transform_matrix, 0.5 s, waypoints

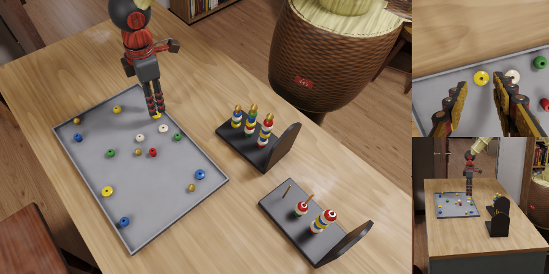R 572 -314 71, -1 0 -100, 50 87 -1, 39. Base. Camera 920 93 668, -46 -31 -83, -55 84 0
matrix: -0.868 0.497 -0.009 0.572 0.497 0.868 -0.001 -0.314 0.007 -0.005 -1.000 0.071; gripper: 0.039
base: 0.000 0.000 0.000

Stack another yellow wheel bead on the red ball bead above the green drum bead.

matrix: -0.868 0.497 -0.006 0.572 0.497 0.868 0.000 -0.312 0.005 -0.003 -1.000 0.031; gripper: 0.022
